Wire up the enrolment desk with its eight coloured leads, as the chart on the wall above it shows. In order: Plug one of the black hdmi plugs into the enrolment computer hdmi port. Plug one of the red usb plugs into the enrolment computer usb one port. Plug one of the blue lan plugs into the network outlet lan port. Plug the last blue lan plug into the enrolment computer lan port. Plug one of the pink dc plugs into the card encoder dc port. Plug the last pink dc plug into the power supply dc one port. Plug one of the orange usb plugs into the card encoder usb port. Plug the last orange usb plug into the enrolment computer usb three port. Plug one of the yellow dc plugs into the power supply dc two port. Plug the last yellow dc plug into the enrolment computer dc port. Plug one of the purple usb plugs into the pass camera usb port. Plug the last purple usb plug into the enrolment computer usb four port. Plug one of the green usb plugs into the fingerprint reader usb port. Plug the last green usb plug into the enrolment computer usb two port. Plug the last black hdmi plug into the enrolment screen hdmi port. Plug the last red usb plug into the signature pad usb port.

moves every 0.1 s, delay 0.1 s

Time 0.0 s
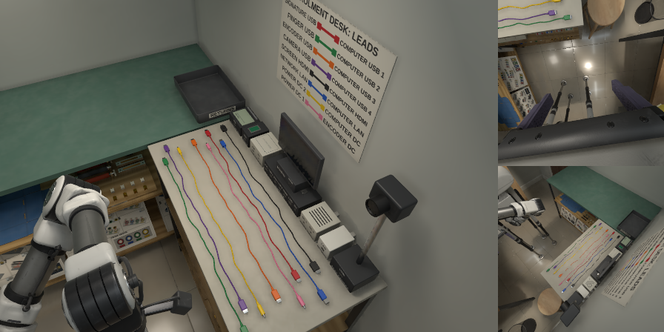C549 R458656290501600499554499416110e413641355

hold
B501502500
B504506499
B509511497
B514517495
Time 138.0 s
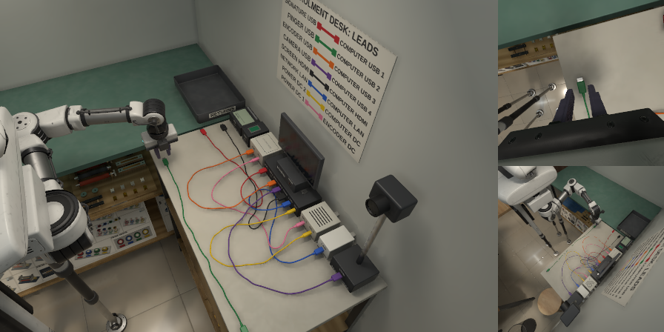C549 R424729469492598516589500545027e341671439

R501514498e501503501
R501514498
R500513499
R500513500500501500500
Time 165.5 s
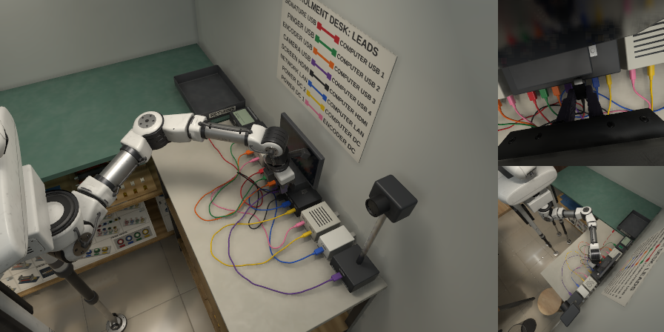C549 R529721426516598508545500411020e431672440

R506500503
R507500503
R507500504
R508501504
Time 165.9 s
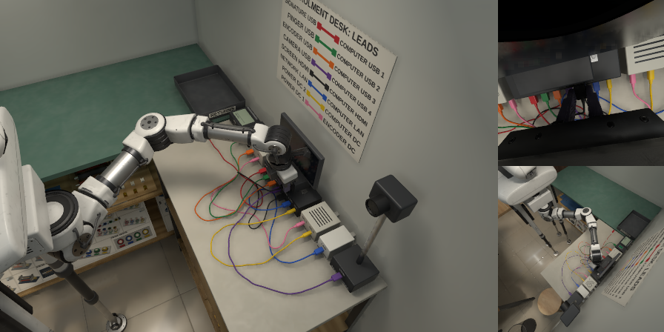C549 R531721427515599507545500410020e434672439

R508501504
hold
R502501501
R499501500
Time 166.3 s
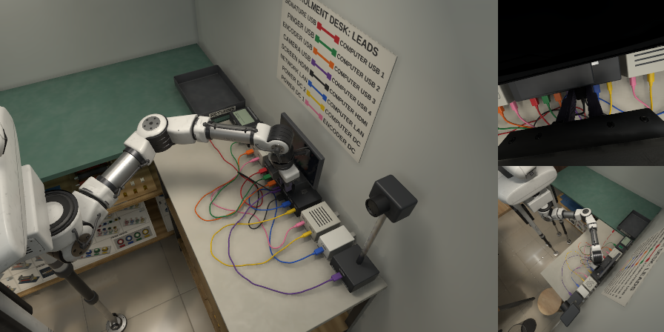C549 R532721427515599508544500410020e434672439

hold
hold
R499500499500500501510
hold
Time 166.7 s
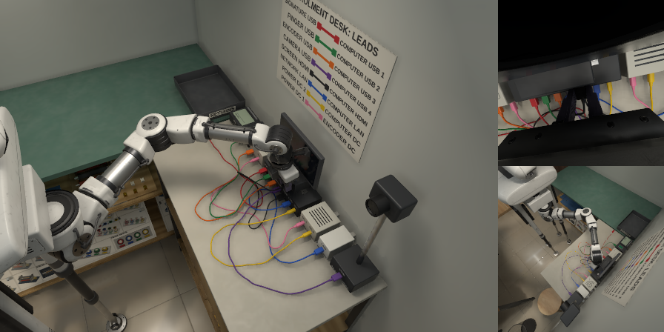C549 R532721427517598508544500410020e433673439

hold
hold
hold
hold
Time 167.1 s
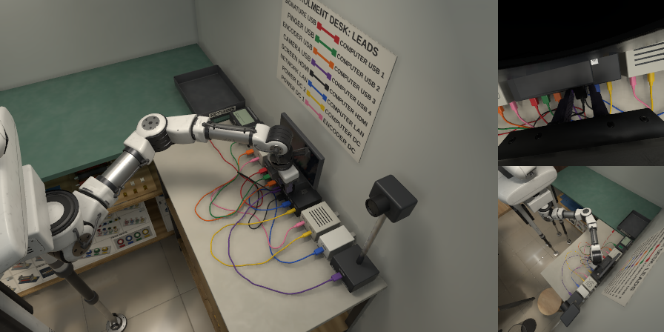C549 R531721427516598508544500410030e434672439

R499499501
R494491501
R488483502500499500497e488489504
R478482509500495500500e479487508
R470486518500491500500e471488511
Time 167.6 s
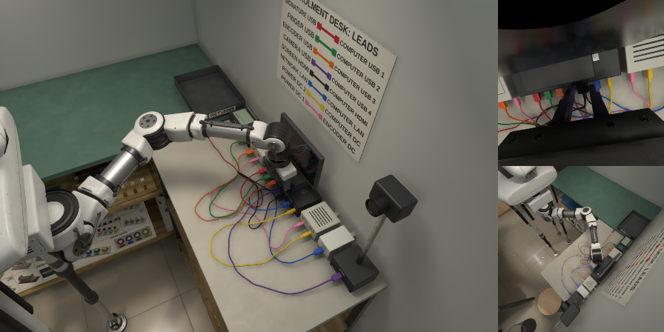C549 R528716428516598508546500411030e429669441

R465492524499486500500
R464497527499483500500
R465499529500481500500
R466500530500481501500e469496508
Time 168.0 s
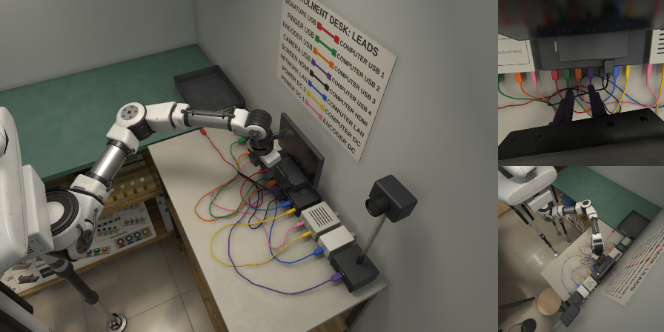C549 R513713439515598511564499423027e414667447

R467500531500481501500e471495506
R468500533500481501500e473497505
R471501535500481500500e476498504
R473501537500481500500e478498503
